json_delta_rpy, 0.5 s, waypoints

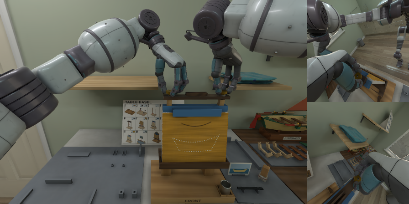R 760 -260 1253, 0 -2 -100, 44 -90 2, 20, tips 21 38 152, 34 77 154, 9 80 154. L 758 -59 1249, 2 0 -100, 55 83 1, 19, tips 22 -39 153, 34 -79 155, 8 -78 153. Base. Head 0 20. Camera 243 1 1389, 94 0 -34, 0 -100 0

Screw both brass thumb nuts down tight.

{"right": {"position": {"x": -1.4, "y": -0.3, "z": -0.1}, "rotation": {"roll": 0.4, "pitch": 0.6, "yaw": 42.2}, "grip": 0.21, "thumb": {"thumb_x": -0.2, "thumb_y": -4.0, "thumb_z": 0.5}, "index": {"index_x": 0.3, "index_y": 4.1, "index_z": 0.3}, "middle": {"middle_x": -0.2, "middle_y": 3.7, "middle_z": -0.1}}, "left": {"position": {"x": -0.5, "y": -0.7, "z": 0.7}, "rotation": {"roll": -0.9, "pitch": 0.1, "yaw": 42.2}, "grip": 0.21, "thumb": {"thumb_x": 0.2, "thumb_y": 3.6, "thumb_z": 0.4}, "index": {"index_x": 0.4, "index_y": -3.6, "index_z": 0.1}, "middle": {"middle_x": 0.0, "middle_y": -4.1, "middle_z": 0.2}}, "base": {"forward": 0.0, "left": 0.3, "turn_left": 0.0}, "head": {"pan": -0.1, "tilt": 0.1}}
